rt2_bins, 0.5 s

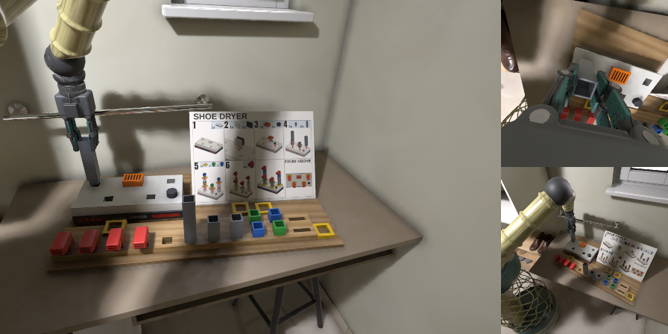R 682 121 218, 1 1 -100, 48 -88 0, 31. Camera 72 -561 633, 83 24 -51, 32 -95 6

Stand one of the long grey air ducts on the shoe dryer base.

0 128 128 118 128 128 128 201
